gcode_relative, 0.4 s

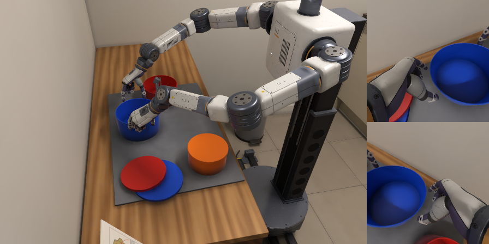R 707 -228 113, -1 29 -96, 100 4 0, 55, tips 15 -1 124, 15 95 125, 6 43 74, -10 41 65, -22 39 59. L 697 -20 111, 2 -30 -95, -100 -5 0, 55, tips 15 1 125, 15 -94 125, 6 -44 74, -10 -40 66, -21 -40 59. Base. Camera 739 955 935, -17 -75 -64, -97 23 -1

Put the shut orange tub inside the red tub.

T1 G91 G1 X-35.6 Y43.7 Z30.0 A0.5 B-0.2 C0.0 S55.2
T2 G91 G1 X-35.2 Y38.8 Z30.1 A-0.4 B0.0 C0.0 S54.5
